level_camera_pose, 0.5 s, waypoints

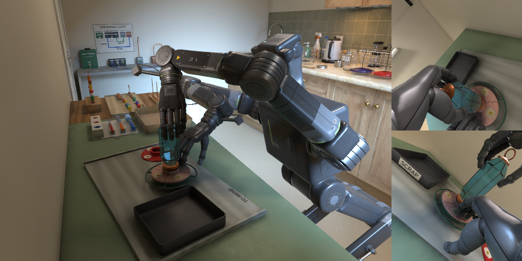R -22 439 826, -23 94 -23, -68 -33 -65, 68, tips 15 6 124, 21 89 125, 4 88 125, -12 89 122, -28 91 109. L -89 307 768, 0 100 -1, -8 1 100, 53, tips 14 -13 124, 22 -80 125, 4 -81 125, -13 -76 122, -27 -77 110. Base. Camera 1332, -1 37 93, 100 2 0
R495610457477594477432467435068t500500500i500500500m500500500r500500500l500500500 L478577442500600499492501600053t500500500i500500500m500500500r500500500l500500500 B500500500

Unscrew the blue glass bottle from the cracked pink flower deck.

R495611457478595478432469434052i500490500r500499500 L478577442500600499505501600061t500505500i500496500m500496500r500496500l500496500
